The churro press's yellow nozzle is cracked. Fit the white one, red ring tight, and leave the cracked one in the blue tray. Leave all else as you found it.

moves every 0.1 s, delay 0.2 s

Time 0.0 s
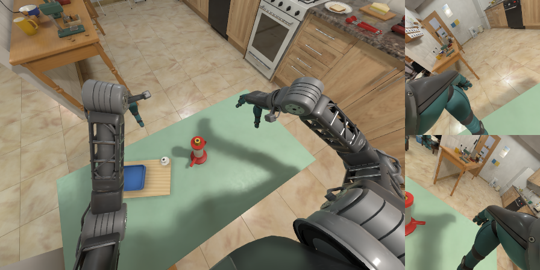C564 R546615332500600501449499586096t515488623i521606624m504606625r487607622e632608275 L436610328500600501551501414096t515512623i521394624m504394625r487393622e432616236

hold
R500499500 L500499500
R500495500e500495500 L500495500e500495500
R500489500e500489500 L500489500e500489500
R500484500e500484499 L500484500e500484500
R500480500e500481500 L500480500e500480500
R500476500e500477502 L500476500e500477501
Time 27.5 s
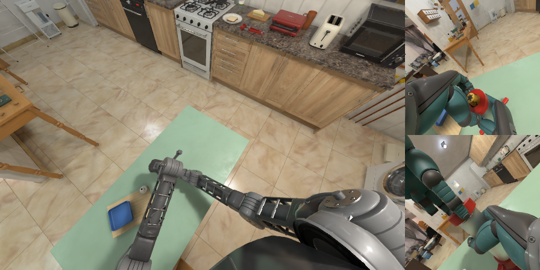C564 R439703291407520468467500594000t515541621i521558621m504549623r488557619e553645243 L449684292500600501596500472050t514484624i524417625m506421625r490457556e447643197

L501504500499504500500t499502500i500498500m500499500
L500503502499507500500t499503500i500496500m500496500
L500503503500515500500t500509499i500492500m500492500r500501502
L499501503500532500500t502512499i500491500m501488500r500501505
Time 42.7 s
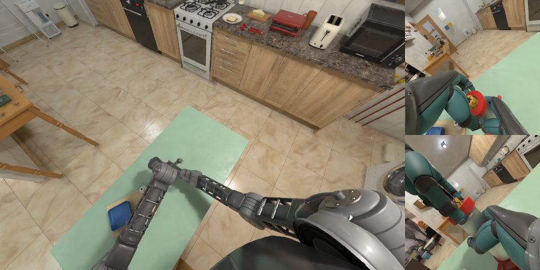C564 R439704291407520468468500595000t516541621i521558621m505549622r488557618e553645243 L449685293500600500572500431069t515495624i524411626m505412625r490458557e430638195

L499499501500554499500t500497500r500501505
L498498501500551499500r500501504
L500498501500548499500
L500499501500545499500r500500501
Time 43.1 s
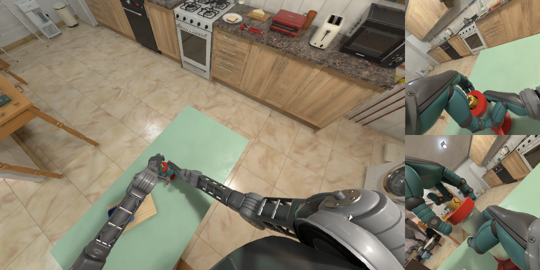C564 R439703291407520468468500595000t516541621i521558621m505549622r488557618e554645243 L449685293500600500504500400069t515496624i523412626m506411625r490459564e411627188

L499499502500541500500
L499499501500539500500e487474524
L500499501500539499500
L499498501500539499500
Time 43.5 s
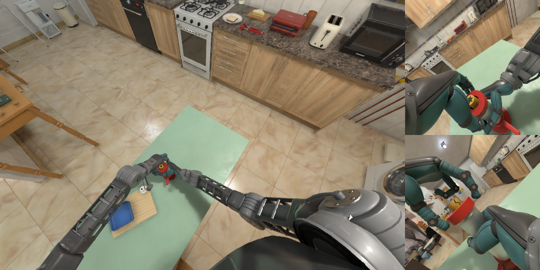C564 R439703291407520468468500595000t516541621i521558621m505549622r488557618e554645243 L449685293499600500444499417069t515495624i523412626m506411625r490460566e401615193

L501499500500541499500
L501499501500546500500
L501500501500551500500
L502499501500554500500
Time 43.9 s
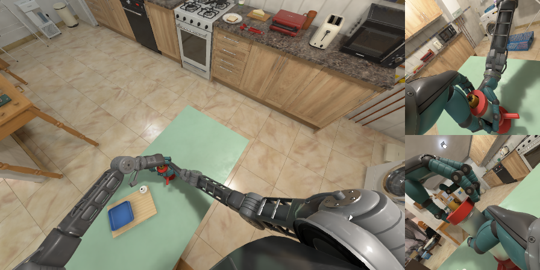C564 R439704291407520468468500595000t516541621i521558621m505549622r488557618e553645243 L449685293500600500408500461069t515495624i523412626m506411625r490460566e401610203

L502500499499554500500e527491548
L501500499499553501500
L500499500500553501500
L501500500500554501500e532485540
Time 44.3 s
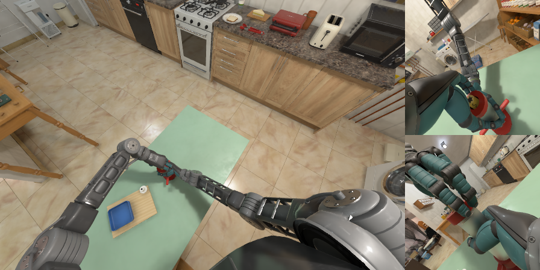C564 R439704291407520468468500595000t516541621i521558621m505549622r488557618e553645243 L449685293501600500407501537069t515495624i523412626m506411625r490460566e410609221

Rt502523491i500494499 L500500500500547502500
L498499500500528502500
hold
hold
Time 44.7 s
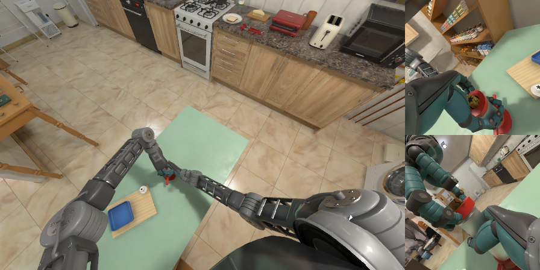C564 R439703291407520468468500595000t516540621i521559622m505549622r488557618e553645243 L449684293501600501452500588069t515495624i523412626m506411625r490460566e422603236

hold
Lt500495500i500504500m500505500
hold
Lt500495500i500504500m500505500
Lt500495500i500504500m500505500
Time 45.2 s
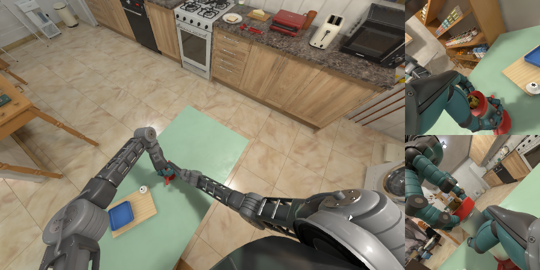C564 R439703291407520468468500595000t516540622i521559622m505549622r488557618e554645243 L449684293500600500455500589067t515494624i523413626m506412625r490460566e423603237

Li500504500m500505500
Lt500496500i500505500m500505500
Rt502524489i500492497r500499500 Lt500491499m500504499
Lt501476496i499511499m500510498r500500498
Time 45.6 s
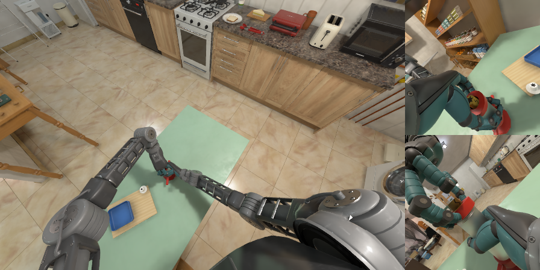C564 R439703291407520468468500595000t516540622i521560622m505549622r488557618e554645243 L449684293500600500455500589055t515489624i523418626m506419625r490460566e423603237

Lt503462490i499518497m499517495r500500497
Lt503461490i498520497m499519495
Rt501522490i500494499r500498499 Lt503460488i498522496m500521494r500500497
Lr500500497
hold
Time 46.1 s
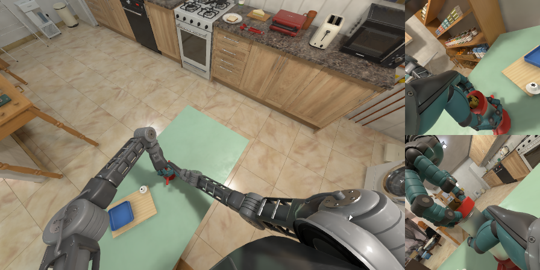C564 R439703291407520468468500595000t516541621i521558621m505549622r488557619e554645243 L449685293500600500455500589051t515486624i524419626m505420625r490460563e423603237

Lt503460488r500500497
hold
L500500500500494500500
L500500501500474500500r500499498
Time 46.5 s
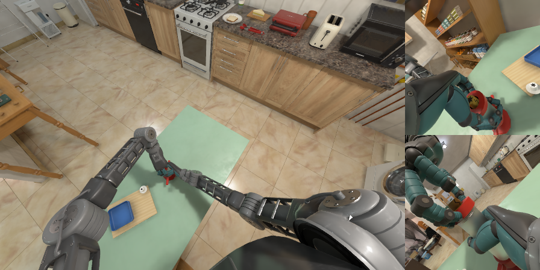C564 R439703291407520468468500595000t516541621i521559622m505549622r488557618e554645243 L449684293500600500455500589051t516486624i524419626m506420625r490459559e423603237

L499500501499455500500e476507475
L498500500499447499500
L498500501500446499500r500499499
L498500501500445500500e467507454
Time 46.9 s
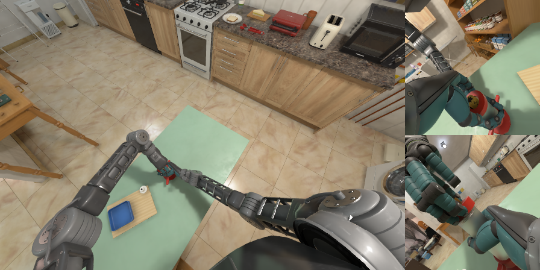C564 R439703291407520468467500595000t516541621i521559622m505549622r488557618e554645243 L449685293499600500421500562051t515486624i524419626m506420625r490459557e418605232

L497500501500445500500
L496500500501445500500
L496501500501447500500
L497501500501451500500
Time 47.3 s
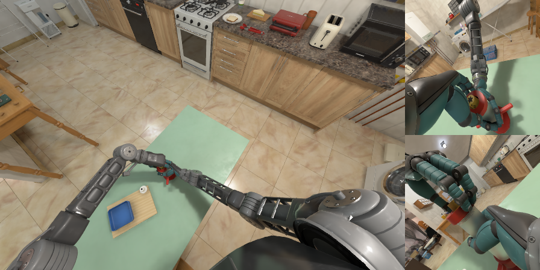C564 R439703291407520468467500594000t516541621i521560622m505549622r488557618e554645243 L449684293499600499401499487051t515486624i525419626m506420625r490458556e405608215

L498501500501456500500e492505469
L498501499501459500500e499512471
L498501499501461501500
L498501499500462501500
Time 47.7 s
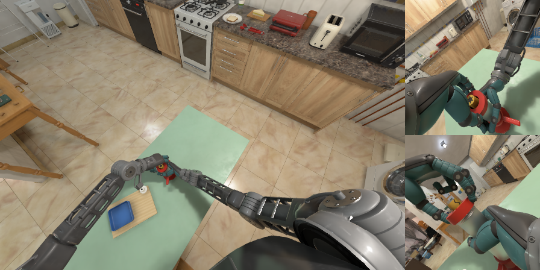C564 R439703291408520468467501594000t516541621i521560622m505549622r488557618e554645244 L449684293500600499431500427051t516486624i525419626m507420625r490458556e399609199

L498501499500460501500
L499501499500456501500
L500501498500451501500
L500501498500448501500t504460488i497522496r500499499
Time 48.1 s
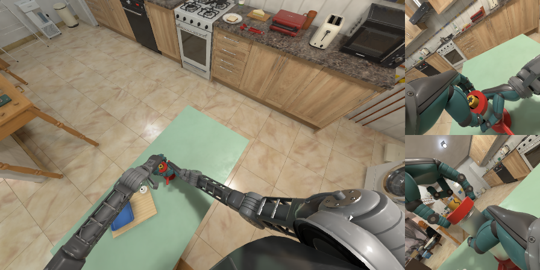C564 R439703291408520468467500594000t516541621i521560622m505549622r488557618e553645244 L449684293501600499482499402051t516486624i525419626m507420625r490458556e402616191

L500501499500446501500
L501501499500445501500
L501501499500445501500
L502501498499445501500
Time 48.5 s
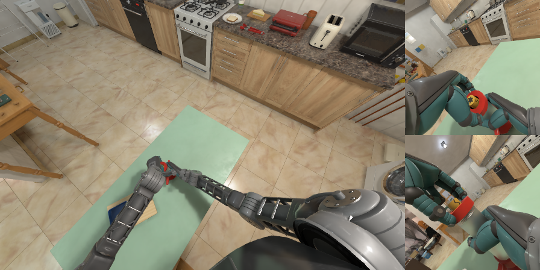C564 R439703291408520468467500594000t516541621i522560622m505549622r488557618e553645243 L449683293501600500554499416051t516486624i524419626m507421625r490457555e416630190

L502501498499456502500e541511528
L502501499499477502500
L500500499499493501500
hold
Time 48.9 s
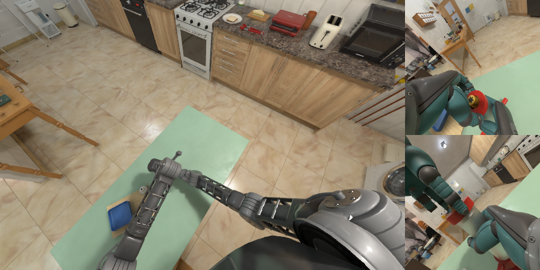C564 R439704291407520468467500595000t516541621i522559622m505549622r488557618e553645243 L449683293501600501595500470051t517486624i524419626m506421625r490457555e435639199

hold
L500492500
L500483500
L500473499
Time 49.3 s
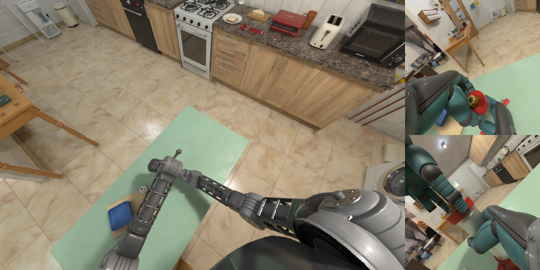C564 R439704291407520468468500595000t516541621i522559622m505549622r488557618e553645243 L449683292500600500596500472051t517486624i524419626m506421625r490457555e437639201

L501469497500501500500t501459488
L502476490500507500500
L504488482500514500500
Rt502522491i499492498r500499500 L505497475500518500500e477497472
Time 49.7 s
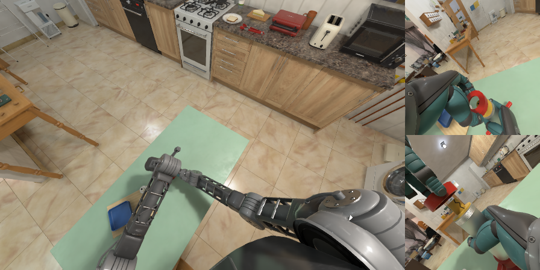C564 R439704291407520468468500595000t516541621i522559622m505549622r488557618e553645243 L449672291500600500596500470051t516486624i524419626m506421625r490457555e436638202

L505500472500519500500
L505500472500519500500
L506500471499519500500
L505500472500519500500
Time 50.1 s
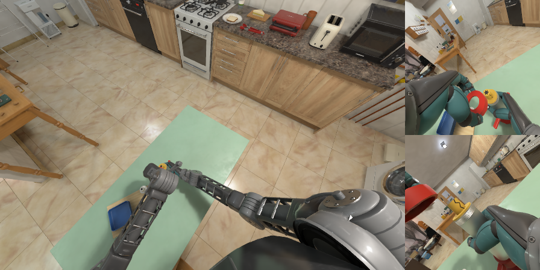C564 R439704291407520468467500595000t516541621i521560622m505549622r488557619e553645243 L451670281500600500585500447051t516486624i524419626m506421625r490457555e427637191

L505501472500519500500
L504503473500519500500
L504505475500519500500e477481472
L504509477499519499500e478479475
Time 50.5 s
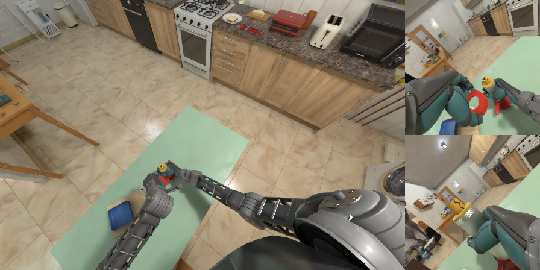C564 R439704291407520468467500595000t516541621i521559622m505549622r488557619e553645243 L454670269500600500567501425051t516486624i524419626m506421625r490457555e418633177

L503512479499519499500e481479476
L504520479500519500500e484480476
L503529479500519500500
L502539483500519500500
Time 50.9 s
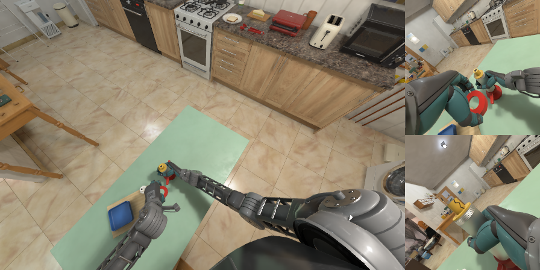C564 R439704291407520468468500595000t516541621i521559622m505549622r488557619e553645243 L455675259500600500543500410051t516486624i524419626m506421625r490457555e409625166

L501546487500519500500
L502550490500519499500
L501551491500519499500
L500552491500519500500e500502505
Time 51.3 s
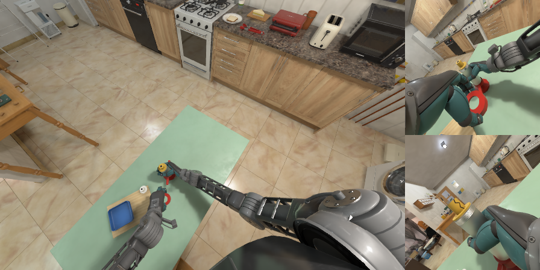C564 R439704291407520468468500595000t516541621i521559622m505549622r488557619e554645243 L457692252499600500516500401051t516486624i524419626m506421625r490457555e406619159

L501552492500519500500e501505509
L501549493500517499500e503507511
L501545493500515499500
L500534495500511500500
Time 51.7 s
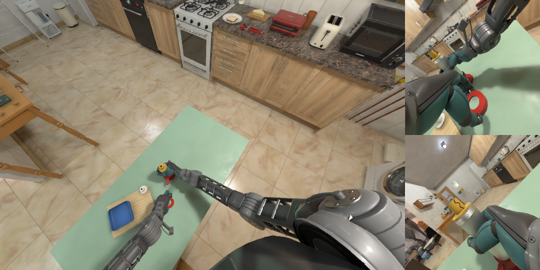C564 R439703291407520468468500595000t516541621i521559622m505549622r488557619e554645243 L457714248500600500489500401051t516486624i524419626m506421625r490457555e406620160

L500523498500506500500
L500516499
L500513499500501500500
L500507499
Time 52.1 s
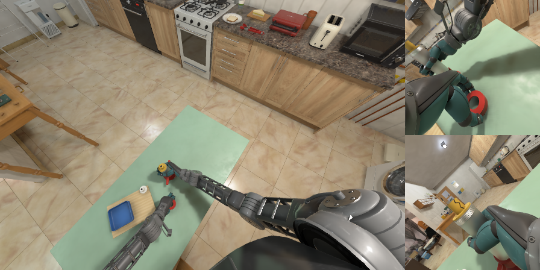C564 R439703291407520468468500595000t516541621i521559622m505549622r488557619e554645243 L458727247500600500475500403051t516486624i524419626m506421625r490457555e408624164

hold
L500504499
hold
Lt502468492i498516497m500515496
L500503499t501489499i499506500m500505500
L500502500t500501500i500499500m500499500
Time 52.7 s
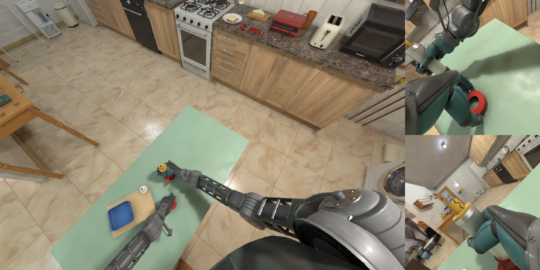C564 R439703291407520468468500595000t516541621i521559622m505549622r488557619e554645243 L458729246500600500474500403052t515487624i524420625m506421625r490457555e410625165

Lt500503500i500497500m500497500
L500499499t500504500i500495500m500495500
L500486499t500508500i500491500m500491500r500502504
L499471501t500505500i500493500m500494500r500503506
L498458504500501500500t500502500i499500500m500499500r500503507
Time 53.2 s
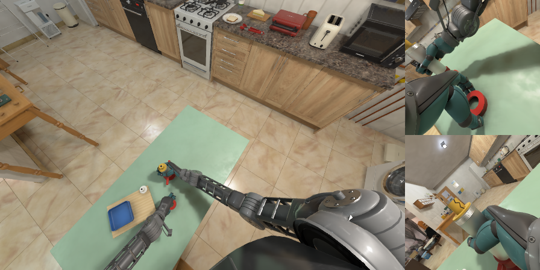C564 R439703291407520468468500595000t516541621i521559622m505549622r488557619e554645243 L458728246500600500474500403060t515491624i524415626m506416625r490457555e410625165

L499450507500502500500t500498500i500503500r500501506
L499446509500503500500i500503500r500500505e477472504
L499446510500504500500
L498446510500504500500
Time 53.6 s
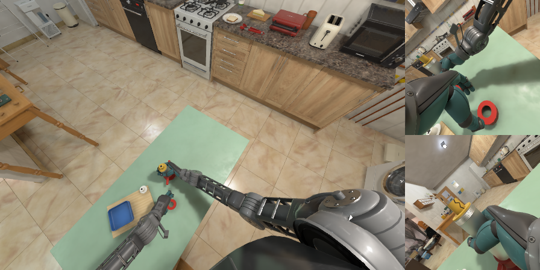C564 R439703291407520468468500595000t516541621i521559622m505549622r488557619e554645243 L457710248500600500473500404066t515494624i524413626m506413625r490460564e403617163

L499447510499503500500
L498447513499504500500
L497449519500504499500
L495456528500505499500
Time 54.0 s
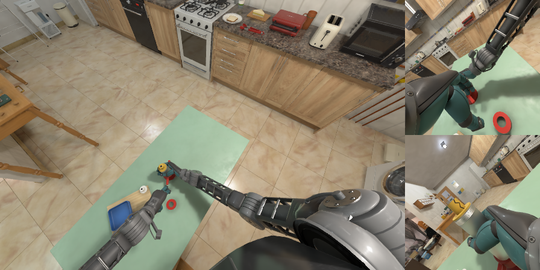C564 R439704291407520468468500595000t516541621i521559622m505549622r488557619e553645243 L457687252500600500468500405065t515493624i524413626m506414625r490460566e395606165

L493465538500505500500
L492477548500505500500e496497537
L491488552500505499500e499499542
L490495553500505499500
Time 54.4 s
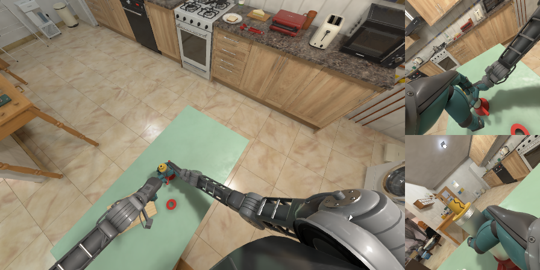C564 R439704291407520468468500595000t516541621i521559622m505549622r488557619e553645243 L454671265500600500461500408065t515493624i524413626m506414625r490460566e391600172

L490498551500504500500
Ri500491497m500496498r500497499 L492499542501504500500
L495499530501503500500
L497500515
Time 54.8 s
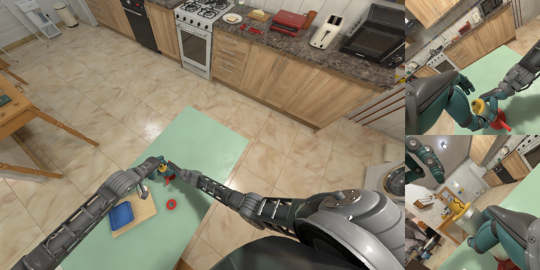C564 R439704291407520468468500595000t516541621i521559622m505549622r487557619e553645243 L450669287500600499455500411065t515493624i524413626m506414625r490460566e392600189

hold
Ri500493498
L499500500
hold
L500500500
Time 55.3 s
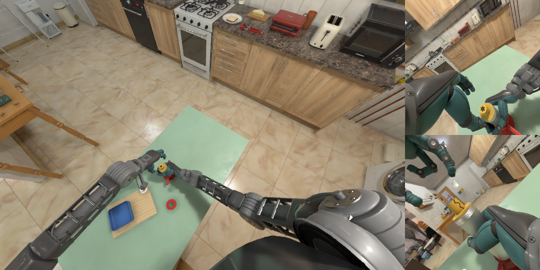C564 R439704291407520468468500595000t516541621i521558621m505549622r487557619e553645243 L449669293500600500453500412065t515493624i524413626m506414625r490460566e393601195

hold
hold
L501511498t500494500i500505500m500506500
L502520497t500488500i500511500m500512500
L503523496i500512500m500512500
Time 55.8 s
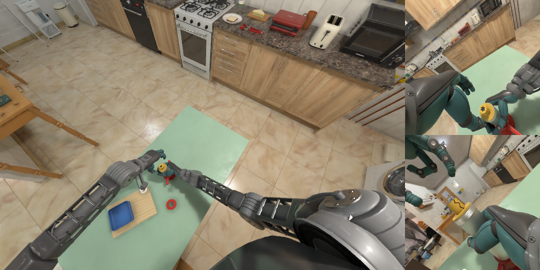C564 R439704291407520468468500595000t516541621i522558621m505549622r487557619e553645243 L449669293500600500453500412064t515493624i524414626m506414625r490460566e393601195

L502520498t499500500i500501500m500501500
L501518499t500490499i499505499m500505499r500500499
L500515500t500497500i500504500m500503500r500500501
L500508500t500496500r500500501
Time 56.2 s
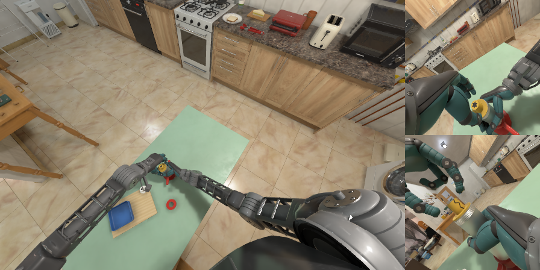C564 R439704291407520468468500595000t516541621i522558621m505549622r487557619e553645243 L450678292500600500453500412046t515484625i524423626m506423625r490460566e395604195

Lt500492498i500504499m500504499r500500499
Lt502478495i499510498m500510497r500500497
Lt500501500i500499500m500499500r499500500
Lt499502502i500502501m500502501r500500501
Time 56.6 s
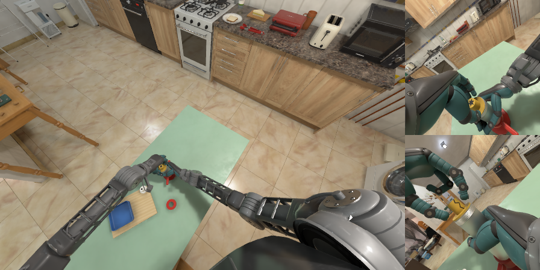C564 R439704291407520468468500595000t516541621i522558621m505549622r487557619e553645243 L450681292500600500453500412030t515475623i524430625m506430624r490460566e396606195

Lt499509502i501501501m500497501
Rt503523490i499494499m500496499 Lm500499501
Li500505500
Li500505500
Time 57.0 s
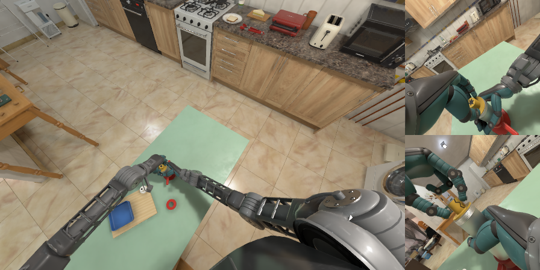C564 R439704291407520468468500595000t516541621i522558621m505549622r487557619e553645243 L450681292500600500453500412027t515475624i524433625m506431625r490460566e396606195

Li500505500
Ri500492497 Li500505500
Li500505500
Lt500499500i500501500m500501500
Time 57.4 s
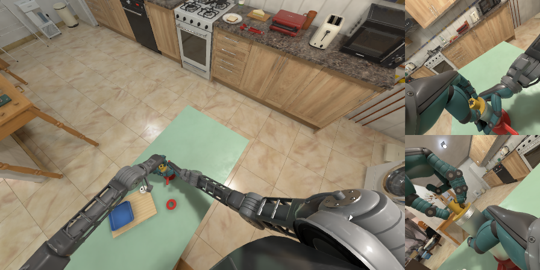C564 R439704291407520468468500595000t516541621i521559622m505550623r487557619e553645243 L450681292500600500453500412027t515476624i524439625m506430626r490460566e396606195

Ri500494499m500495497 Lt501494499i499502499m500504499r500500499
Lt501488498i499504498m500506498r500500497
Lt501487497i499506498m500506498
Lt500493498i499504498m500503499r500500497
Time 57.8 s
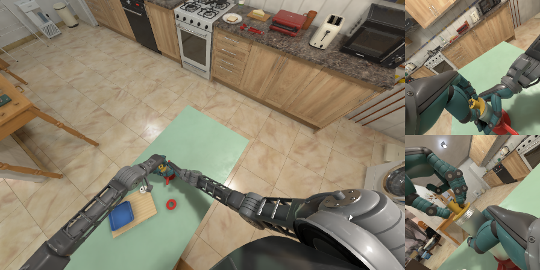C564 R439704291407520468468500595000t516541621i521559621m505549622r487557619e553645243 L450681292500600500453500412021t515473624i524441625m506432625r490460565e396606195

Lt500495499i499506499m500503500r500500497
hold
Rt502522490m500497499 Lr500500497
Lt501493499i499506498m500503499
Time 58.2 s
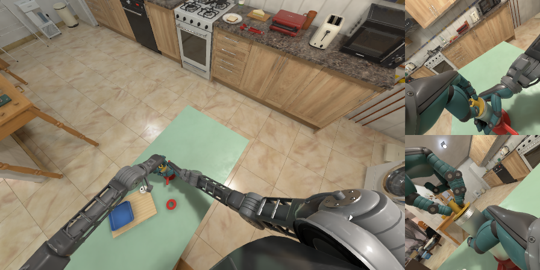C564 R439704291407520468468500595000t516541621i522559622m504549622r487557619e553645243 L450681292500600500453500412015t515469623i524442625m506435624r490460561e396606195

Li499506498m500504499r500499497
hold
L500499500t501492498i499506498r500499498
L500491500
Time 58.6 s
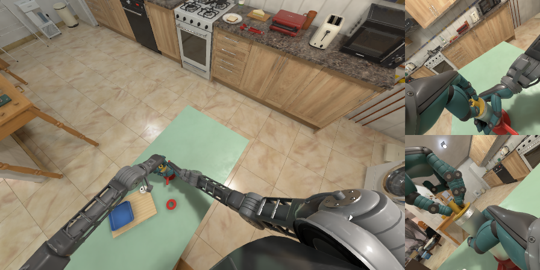C564 R439704291407520468468500595000t516541621i522559622m504549622r487557619e553645243 L450681292500600500453500412014t516469624i524443625m506436624r490459558e396606195

L498482499500499500500
L489477491500496500500r500499499e490486488
L480478480500492500500
L469486470500487500500
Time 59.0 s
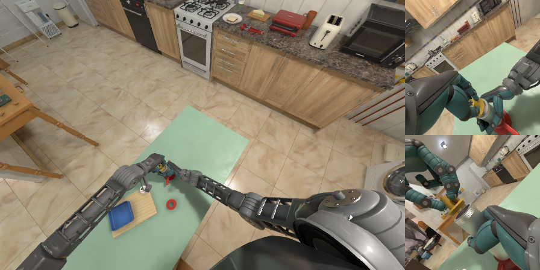C564 R439704291407520468468500595000t516541621i522559622m504549622r487557619e553645243 L450676291500600500454500411014t515469624i524444625m506436625r490458556e395605195

L463497464499483500500
L460505462500481500500
L460510462500481500500
L461517462500481500500
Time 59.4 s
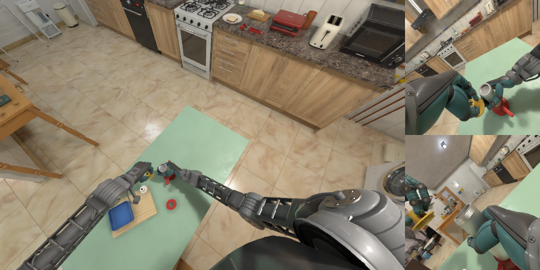C564 R439704291407520468468500595000t516541621i522559622m504549622r487557619e553645243 L436672278500600500473500404014t515469624i524444625m506436625r490458556e390599180

L462521464500482500500
L464526465500482500500
L464528466500482500500
L465530466500482501500
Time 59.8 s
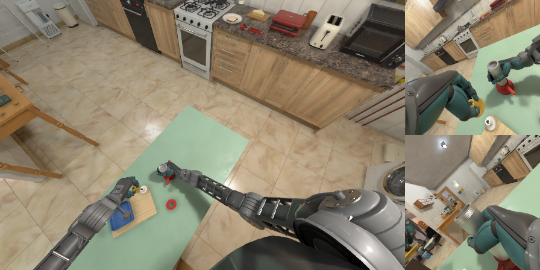C564 R439704291407520468467500595000t516541621i522559622m504549622r487557619e553645243 L420679263500600500500500400014t515469624i524444625m506437625r490458556e389594163

L465530467500482501500
L465530467500482500500
L465530467500482500500e503499490
L465530466500481500500
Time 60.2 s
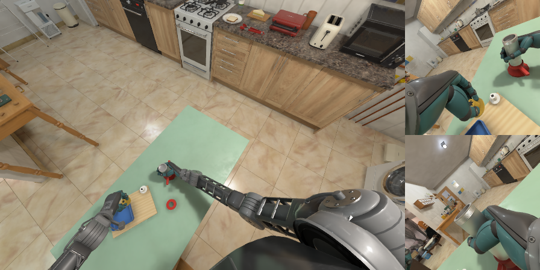C564 R439704291407520468467500595000t516541621i522559622m504549622r487557619e553645243 L405692249500600500527500404014t515469624i524444625m506437625r490458556e391593153

Rt501521491i499492498m500496499r501496499 L467528469500482500500
L474524474500485500500
L481517482500489501500
L490509490t502491497m500504498r500499500
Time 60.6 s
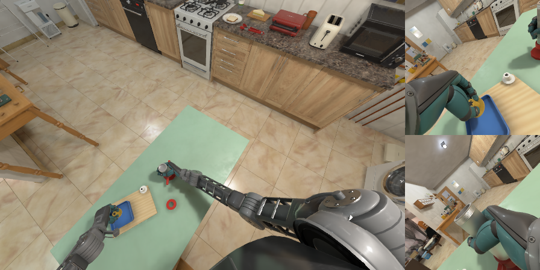C564 R439704291407520468468500595000t516541621i521559622m504550623r488557619e553645243 L391704236501600500551499414014t515469624i524444625m506437625r490458556e393593149

L496503496
hold
hold
Rm501495497
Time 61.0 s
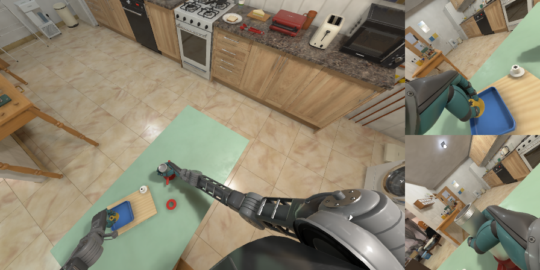C564 R439704291407520468468500595000t516541621i521559622m504550623r488556619e553645243 L387707232500600500556500417014t516469623i524444625m506437624r490457556e394594148

hold
L500501500
L500513500
L500525500
L501530500
L500528500500499500500
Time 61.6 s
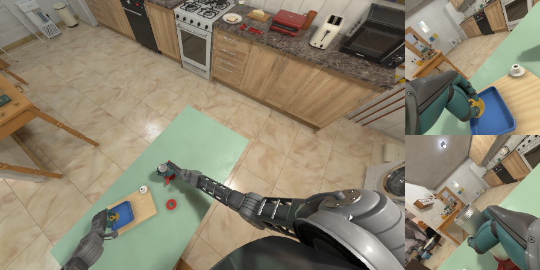C564 R439704291407520468468500595000t516541621i521559622m505549622r488556619e553645243 L387709232500600500556500417014t516469623i524444625m506437624r490457556e394596149

L500522500
L500515500
hold
L500502500
